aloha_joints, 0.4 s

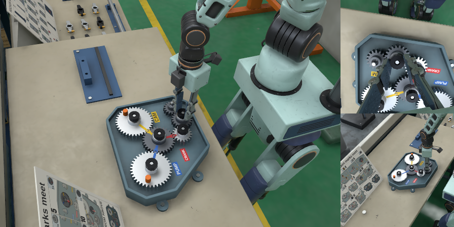R joints -24 11 -32 146 14 26 -43, 298 -32 96, 0 0 -100, -39 92 0, 31. Torso joints 406. Base. Camera 605 551 828, -27 -60 -75, -94 34 7
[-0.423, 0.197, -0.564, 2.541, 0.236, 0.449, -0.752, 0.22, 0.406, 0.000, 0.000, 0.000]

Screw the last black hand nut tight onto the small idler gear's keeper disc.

[-0.512, 0.206, -0.648, 2.544, 0.265, 0.445, -0.351, 0.13, 0.406, 0.000, 0.000, 0.000]
